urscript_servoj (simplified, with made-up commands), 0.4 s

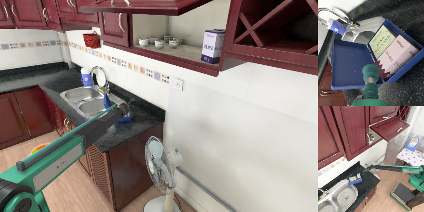R joints -31 81 181 178 66 -32 148, 842 592 1009, 44 83 -34, 56 -55 -62, 40. Torso joints 701. Camera 159 -557 1705, 61 64 -47, 73 -68 3
servoj([-0.5474, 1.4204, 0.181, 0.178, 1.1455, -0.5566, 2.5757])
rq_move(0)
set_torso([0.701])

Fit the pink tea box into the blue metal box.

halt
